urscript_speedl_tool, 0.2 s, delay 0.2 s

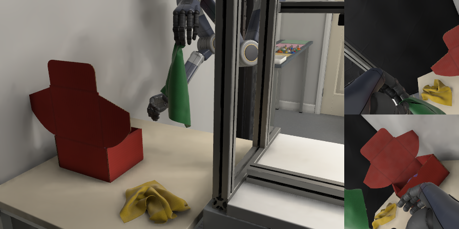R -37 412 1202, 30 11 -95, -95 0 -30, 41, tips 15 19 124, 21 75 126, 4 75 126, -13 75 122, -28 78 109. L 22 149 1065, -6 96 -26, 24 27 93, 0, tips 15 -41 123, 21 -56 125, 4 -56 125, -13 -52 122, -27 -54 110. Base. Camera 549, -1 34 94, 100 3 0

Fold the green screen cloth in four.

speedl(in_tool([-0.010, 0.001, 0.010, 0.00, 0.00, 0.00]), a=5) # right
rq_move(148) # right
set_thumb([0.000, 0.000, 0.000]) # right
set_index([0.000, 0.000, 0.000]) # right
set_middle([0.000, 0.000, 0.000]) # right
set_ring([0.000, 0.000, 0.000]) # right
set_little([0.000, 0.000, 0.000]) # right
speedl(in_tool([-0.004, -0.002, 0.001, -0.02, -0.08, -0.25]), a=5) # left
rq_move(255) # left
set_thumb([0.000, 0.000, 0.000]) # left
set_index([0.000, 0.000, 0.000]) # left
set_middle([0.000, 0.000, 0.000]) # left
set_ring([0.000, 0.000, 0.000]) # left
set_little([0.000, 0.000, 0.000]) # left
set_base([0.000, 0.000, 0.00])
